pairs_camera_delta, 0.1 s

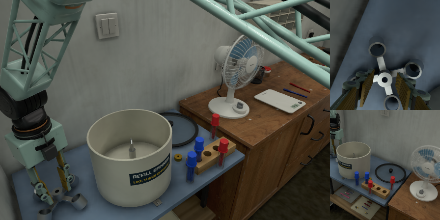R -348 256 723, 0 85 53, 58 -43 69, 51. Camera 658, 0 -85 -52

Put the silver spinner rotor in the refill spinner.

position x=+0 y=+2 z=+2 rotation rx=+0.1 ry=-0.1 rz=+0.1
